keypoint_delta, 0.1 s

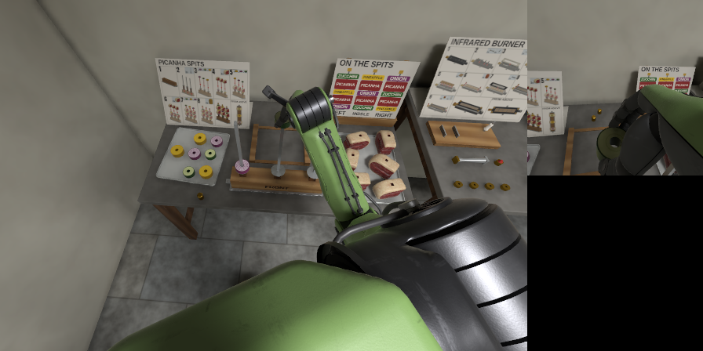R 54 483 463, -37 90 23, 51 -1 86, 42, tips 16 20 124, 23 75 125, 7 78 126, -10 43 55. Base. Camera 893, 0 87 50, 100 0 0

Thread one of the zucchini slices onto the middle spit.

R500511499508500513492500488t499507499i500497499m499494498r500500500 B500500500
